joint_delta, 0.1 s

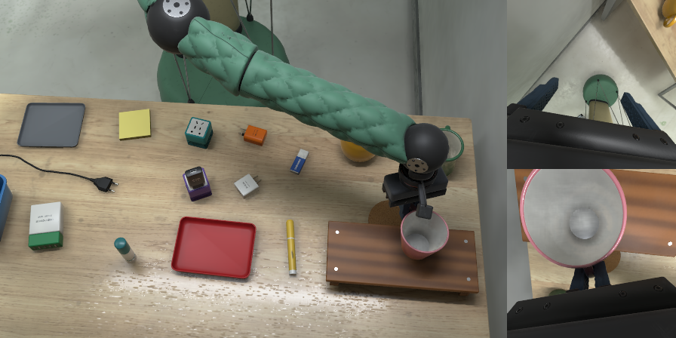R joints 80 9 -91 46 -104 75 -126, 1061 -19 88, 17 -4 -99, -26 -97 0, 10. L joints -30 134 29 130 115 -61 56, 580 275 344, 0 0 -100, 0 -100 0, 110. Torso joints 740. Camera 1362 -470 1207, -43 17 -89, 46 88 -5

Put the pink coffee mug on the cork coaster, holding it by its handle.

R504501501503501504501490 L500500500501500500500500
